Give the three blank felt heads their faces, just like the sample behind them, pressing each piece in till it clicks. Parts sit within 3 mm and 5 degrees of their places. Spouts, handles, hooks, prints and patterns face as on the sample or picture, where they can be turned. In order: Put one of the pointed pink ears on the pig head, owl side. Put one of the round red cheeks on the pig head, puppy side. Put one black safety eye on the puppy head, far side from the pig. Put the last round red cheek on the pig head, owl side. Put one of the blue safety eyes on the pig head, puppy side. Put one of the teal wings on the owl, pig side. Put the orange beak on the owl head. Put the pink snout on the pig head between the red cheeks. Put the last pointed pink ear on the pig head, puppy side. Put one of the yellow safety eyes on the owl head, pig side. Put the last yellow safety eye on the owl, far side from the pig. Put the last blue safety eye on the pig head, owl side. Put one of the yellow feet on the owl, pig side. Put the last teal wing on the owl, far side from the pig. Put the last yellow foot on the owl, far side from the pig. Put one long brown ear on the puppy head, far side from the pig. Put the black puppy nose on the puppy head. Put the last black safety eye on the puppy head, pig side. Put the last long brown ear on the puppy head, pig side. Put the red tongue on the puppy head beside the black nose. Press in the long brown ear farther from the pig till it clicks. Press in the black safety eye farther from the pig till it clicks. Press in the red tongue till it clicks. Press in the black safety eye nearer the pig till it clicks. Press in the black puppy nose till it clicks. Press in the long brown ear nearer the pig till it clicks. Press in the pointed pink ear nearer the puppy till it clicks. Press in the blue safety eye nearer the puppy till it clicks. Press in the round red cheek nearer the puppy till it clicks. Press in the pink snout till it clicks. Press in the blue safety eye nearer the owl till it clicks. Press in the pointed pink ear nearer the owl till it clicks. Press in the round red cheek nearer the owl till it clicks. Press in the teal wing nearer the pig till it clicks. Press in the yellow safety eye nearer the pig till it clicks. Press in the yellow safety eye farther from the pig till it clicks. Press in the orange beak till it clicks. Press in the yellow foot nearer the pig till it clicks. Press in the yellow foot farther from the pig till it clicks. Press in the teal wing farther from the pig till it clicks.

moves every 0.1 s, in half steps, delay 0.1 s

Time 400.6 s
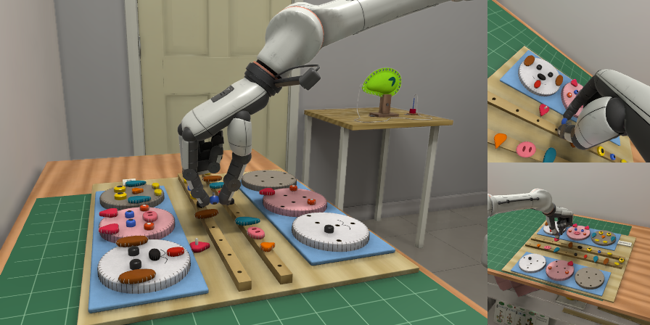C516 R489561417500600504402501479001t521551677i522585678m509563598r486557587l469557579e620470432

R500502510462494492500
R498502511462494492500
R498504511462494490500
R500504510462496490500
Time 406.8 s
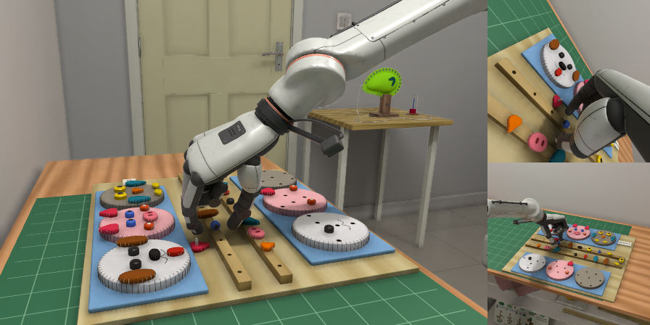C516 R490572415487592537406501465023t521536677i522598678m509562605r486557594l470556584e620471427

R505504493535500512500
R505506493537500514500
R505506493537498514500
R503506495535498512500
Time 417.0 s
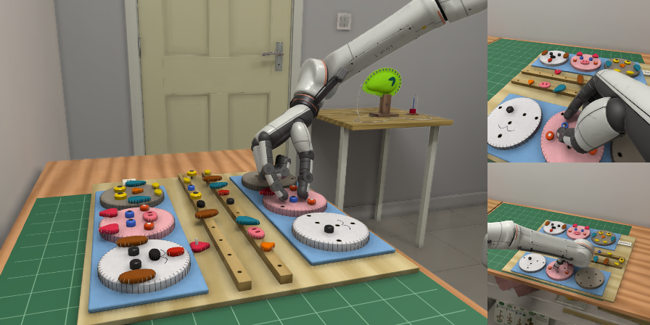C516 R525568446519583448405501468008t521545677i522588678m509562605r486557594l470556584e625470454

R486472480511514504500t500491500m499500500
R483478472517520507500
R483484471522526508500i499502500m501500500
R480490467525528506500m501500500
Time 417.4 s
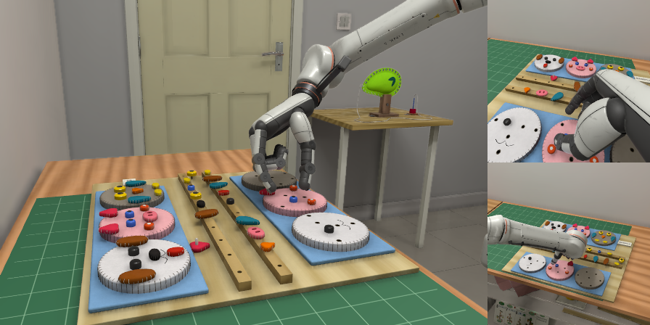C516 R521563442510588454402500479027t521532677i522600678m508562606r486557594l470555584e634464447

R477494463525528506500
R476496466525528506500
R476494468523526504500
R478496469521524502500
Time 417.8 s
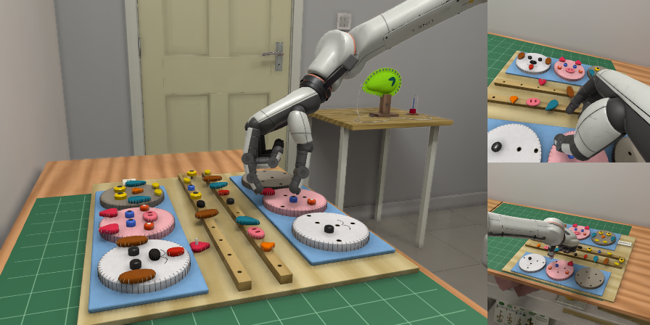C516 R516563436500595468400500498028t521532677i521601678m509562606r486557594l470555584e640462441

R481496471519520503500
R481498475518518501500
R482498477516518499500
R484498476516516499500
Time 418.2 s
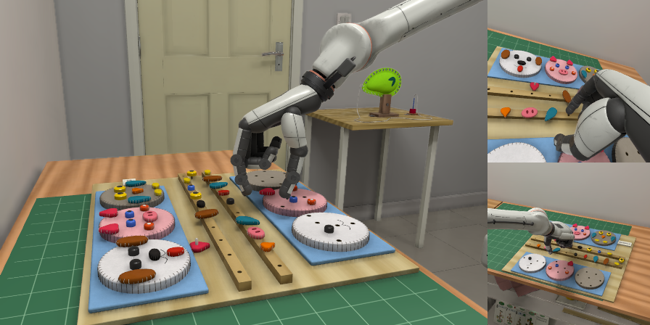C516 R510562431496599483401498516028t521532677i521601678m509562606r486557594l470555584e641461436

R486500478516516499500
R486500480516518499500
R485500482516518499500
R485500482516518497500
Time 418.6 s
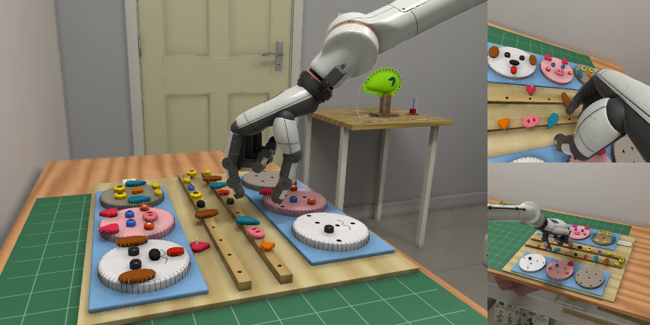C516 R507563427495600494404497526028t521532677i521601678m509562606r486557594l470555584e639462434

R487506484512514498500
R487510486
R492510491
hold
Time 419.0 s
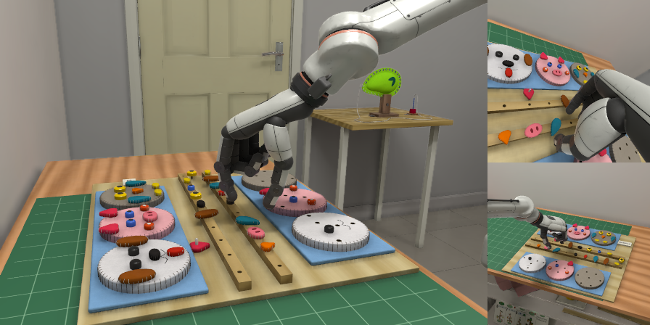C516 R504564424496600503406496535028t521532677i521601678m509562606r486557594l470555584e633464431

R502500500500500500500
R502498502
hold
R500504502
R500516502500498500500
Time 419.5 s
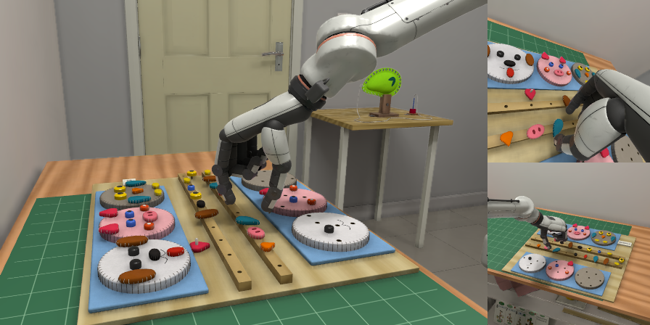C516 R503565424496600503406496535028t521532677i521601678m509562606r486557594l470555584e633464431

R502524502
R502526502
R502524502
R502520502
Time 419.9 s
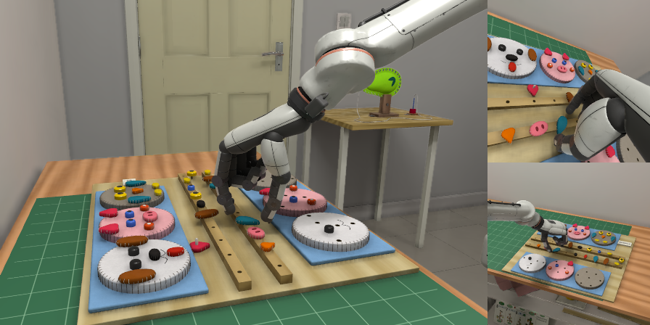C516 R503570424497600503406496534028t521532677i521601678m509562606r486557594l470555584e632465431

R502512500
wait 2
Rt500501500
Rt500506500i500496500
hold
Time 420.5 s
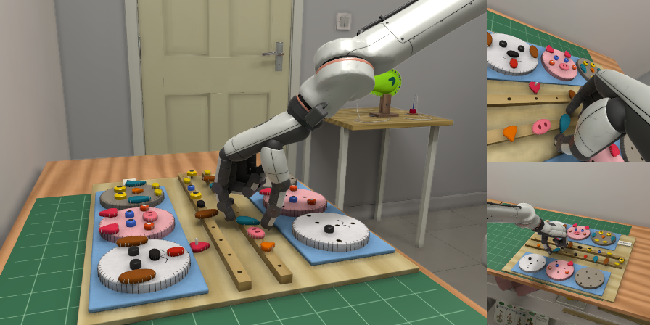C516 R503572424497600503406496534028t521532677i521601678m509562606r486557594l470555584e630465430

Rt500505500i500495500
Rt500501500i500499500
Rt500504499i500496499m500500498r500500498l500500499
Rt501506499i501494499m500499495r500500496l501500496
R502494502t501507499i501493499r500500496l501501496
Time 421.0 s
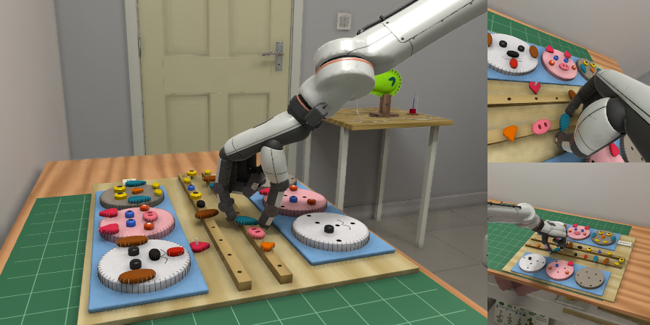C516 R504572424496600503406496534022t521537677i521598678m509562603r486557592l470555583e630465430

R502488502m500500495r500500496l501501496
R500478502t500506499m500500495r500500496l501501496
R500468500r500501496
R506462511500496500500m500500496r500501496l500501497
